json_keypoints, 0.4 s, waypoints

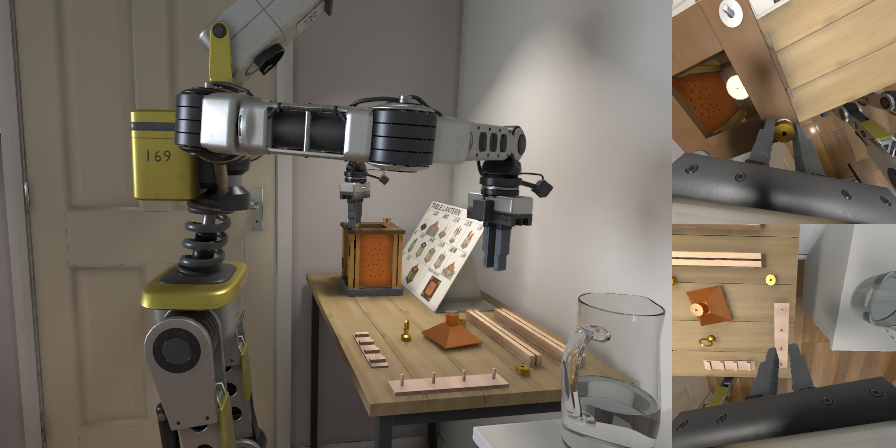R 535 -137 1015, 0 0 -100, 38 -92 0, 16. L 327 428 1002, 0 0 -100, -50 -87 0, 24. Base. Camera 218 -959 1199, 4 99 -14, 100 -4 2
{"right": {"points": [535.4, -137.8, 1135.2, 528.4, -121.0, 1015.2, 542.1, -153.9, 1015.1]}, "left": {"points": [326.8, 427.9, 1121.5, 315.8, 409.2, 1001.5, 337.8, 447.4, 1001.6]}, "base": [0.0, 0.0, 0.000]}

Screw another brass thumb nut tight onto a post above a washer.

{"left": {"points": [327.0, 428.3, 1121.5, 311.1, 425.7, 1001.5, 342.7, 430.9, 1001.5]}}
